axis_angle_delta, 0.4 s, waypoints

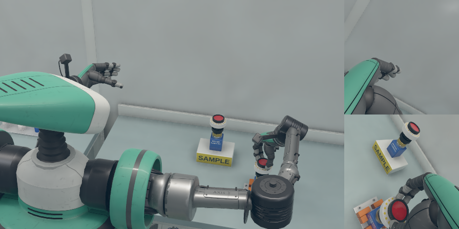R 449 -498 143, -2 -2 -100, 85 52 -3, 36, tips 15 22 124, 23 72 125, 6 73 125, -10 42 58, -22 41 52. L 482 -13 374, 37 -90 -20, -92 -38 -1, 96, tips 15 12 123, 21 -106 124, 4 -106 125, -13 -107 122, -28 -104 102. Base. Camera -754 -450 1126, 81 17 -57, 21 -98 1

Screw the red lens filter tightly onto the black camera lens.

right position: 0.2 0.2 0.1; rotation: -0.01 -0.03 -1.00 41.8; gripper: 2.1; thumb: 0.2 1.0 -0.2; index: 0.0 -0.4 -0.1; middle: 0.0 -0.6 -0.1; ring: 0.0 0.0 -0.1; little: 0.0 0.1 -0.1
left position: 0.0 0.0 0.0; rotation: 0.50 0.62 0.61 0.1
base: 0.0 0.0 0.0
